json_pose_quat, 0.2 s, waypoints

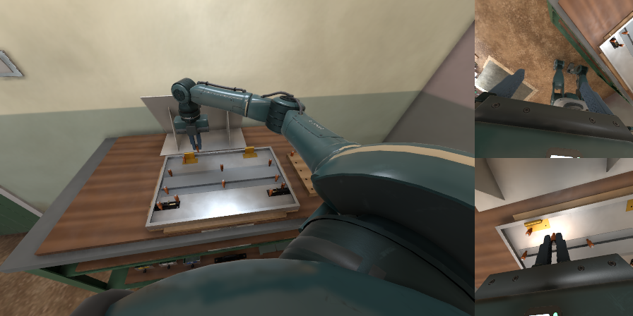R 573 -238 111, 0 0 -100, -51 -86 0, 10. L 333 249 372, 0 0 -100, 0 -100 0, 110. Base. Head -39 42. Camera 94 -52 487, 58 -47 -67, -63 -78 0
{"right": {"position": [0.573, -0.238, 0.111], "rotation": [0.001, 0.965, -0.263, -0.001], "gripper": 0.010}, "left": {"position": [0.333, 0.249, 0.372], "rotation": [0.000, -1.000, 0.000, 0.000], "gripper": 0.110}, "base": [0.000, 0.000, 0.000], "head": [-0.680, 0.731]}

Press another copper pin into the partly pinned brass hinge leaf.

{"right": {"position": [0.586, -0.224, 0.094], "rotation": [0.000, 0.965, -0.263, 0.000], "gripper": 0.000}, "head": [-0.678, 0.729]}
